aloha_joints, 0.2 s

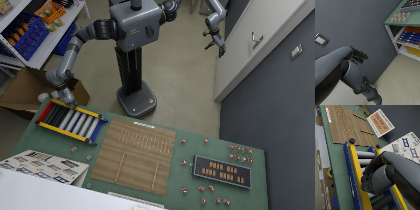R joints -52 24 48 124 73 -64 -32, 194 -573 141, 0 0 -100, 100 -6 0, 19, tips 16 28 124, 25 64 125, 6 63 125, -14 43 56. L joints 86 138 -95 128 -100 49 -139, 398 442 323, 0 0 -100, -90 -43 0, 96, tips 17 13 122, 29 -106 123, 6 -107 125, -18 -107 121. Torso joints 799. Base. Camera 855 -434 1178, -32 30 -90, 54 84 9
[1.506, 2.411, -1.667, 2.239, -1.747, 0.863, -2.428, 1.00, 0.017, 0.013, 0.122, 0.029, -0.106, 0.123, 0.006, -0.107, 0.125, -0.018, -0.107, 0.121, -0.907, 0.421, 0.835, 2.166, 1.273, -1.121, -0.566, 0.20, 0.016, 0.028, 0.124, 0.025, 0.064, 0.125, 0.006, 0.063, 0.125, -0.014, 0.043, 0.056, 0.799, 0.000, 0.000, 0.000]

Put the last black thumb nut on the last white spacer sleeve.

[1.506, 2.414, -1.667, 2.240, -1.747, 0.862, -2.430, 1.00, 0.017, 0.013, 0.122, 0.029, -0.106, 0.123, 0.006, -0.107, 0.125, -0.018, -0.107, 0.121, -0.867, 0.421, 0.956, 2.025, 1.383, -1.232, -0.765, 0.04, 0.018, 0.036, 0.122, 0.025, 0.060, 0.124, 0.006, 0.059, 0.123, -0.013, 0.043, 0.056, 0.799, 0.000, 0.000, 0.000]
